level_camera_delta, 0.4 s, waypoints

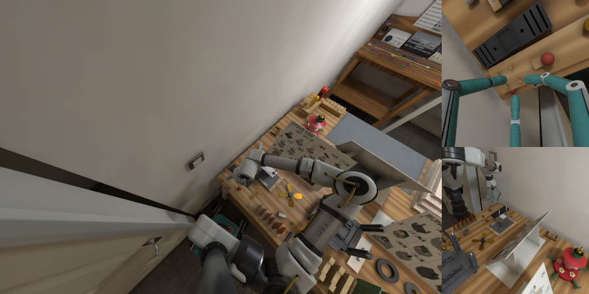R 81 919 263, -12 98 16, -30 11 -95, 32, tips 0 -22 200, 20 11 200, -19 11 200. Base. Camera 1023, 0 88 47, 100 0 0

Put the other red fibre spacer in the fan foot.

R422553497505495504501t500500500i500500500m500500500 B500500500
